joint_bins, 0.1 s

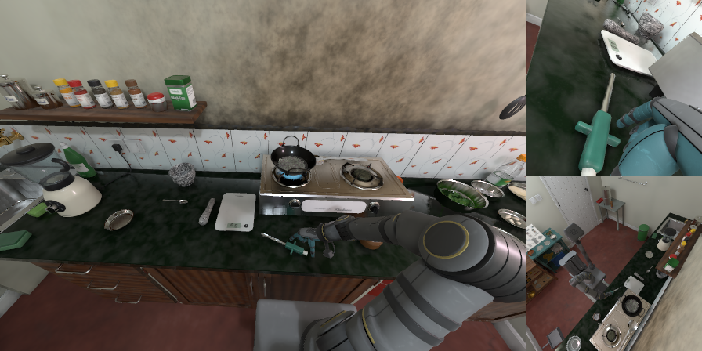R joints 64 29 48 133 37 29 -100, 366 27 31, -16 12 -98, 63 78 -1, 61, tips 13 -11 103, 13 89 104, 6 36 62. Torso joints 517. Base. Head 3 41. Camera 24 162 698, 75 4 -66, 5 -100 0

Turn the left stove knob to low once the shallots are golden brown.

137 112 136 131 135 140 129 193 128 128 128 128 128 128 128 128 128 128 128 128 128 128 128
